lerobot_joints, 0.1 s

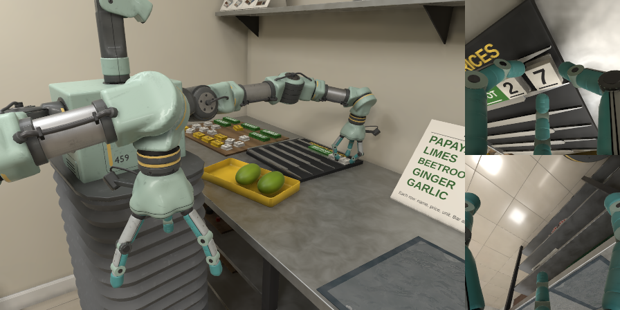R joints 100 31 -82 110 -120 122 129, 440 -110 189, 0 0 -100, 0 100 0, 142, tips 0 -82 147, 71 41 147, -71 41 147. L joints 13 93 -34 43 -112 100 -88, 180 820 44, -17 3 -98, 98 -13 -18, 46, tips 0 30 146, 28 -16 146, -27 -16 146. Torso joints 345. Base. Camera 840 -307 523, -72 59 -36, 64 77 0
{"right_j1.pos": 99.6, "right_j2.pos": 30.8, "right_j3.pos": -82.2, "right_j4.pos": 110.2, "right_j5.pos": -120.2, "right_j6.pos": 122.5, "right_j7.pos": 128.7, "right_grip.pos": 100, "right_thumb_x.pos": 0.0, "right_thumb_y.pos": -81.8, "right_thumb_z.pos": 146.7, "right_index_x.pos": 70.7, "right_index_y.pos": 40.8, "right_index_z.pos": 146.7, "right_middle_x.pos": -70.7, "right_middle_y.pos": 40.8, "right_middle_z.pos": 146.7, "left_j1.pos": 13.1, "left_j2.pos": 93.0, "left_j3.pos": -33.8, "left_j4.pos": 42.9, "left_j5.pos": -112.3, "left_j6.pos": 100.4, "left_j7.pos": -87.6, "left_grip.pos": 32, "left_thumb_x.pos": 0.0, "left_thumb_y.pos": 29.6, "left_thumb_z.pos": 146.0, "left_index_x.pos": 27.6, "left_index_y.pos": -15.8, "left_index_z.pos": 146.2, "left_middle_x.pos": -27.0, "left_middle_y.pos": -15.6, "left_middle_z.pos": 146.2, "t1.pos": 344.5, "forward.pos": 0.0, "left.pos": 0.0, "turn_left.pos": 0.0}

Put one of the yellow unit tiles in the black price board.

{"right_j1.pos": 99.6, "right_j2.pos": 30.8, "right_j3.pos": -82.2, "right_j4.pos": 110.3, "right_j5.pos": -120.1, "right_j6.pos": 122.5, "right_j7.pos": 128.8, "right_grip.pos": 100, "right_thumb_x.pos": 0.0, "right_thumb_y.pos": -81.8, "right_thumb_z.pos": 146.7, "right_index_x.pos": 70.7, "right_index_y.pos": 40.8, "right_index_z.pos": 146.8, "right_middle_x.pos": -70.7, "right_middle_y.pos": 40.8, "right_middle_z.pos": 146.8, "left_j1.pos": 12.2, "left_j2.pos": 90.8, "left_j3.pos": -27.5, "left_j4.pos": 41.5, "left_j5.pos": -126.2, "left_j6.pos": 108.0, "left_j7.pos": -90.4, "left_grip.pos": 37, "left_thumb_x.pos": 0.0, "left_thumb_y.pos": 34.3, "left_thumb_z.pos": 145.9, "left_index_x.pos": 29.3, "left_index_y.pos": -17.2, "left_index_z.pos": 146.2, "left_middle_x.pos": -28.9, "left_middle_y.pos": -17.2, "left_middle_z.pos": 146.2, "t1.pos": 344.6, "forward.pos": 0.0, "left.pos": 0.0, "turn_left.pos": 0.0}
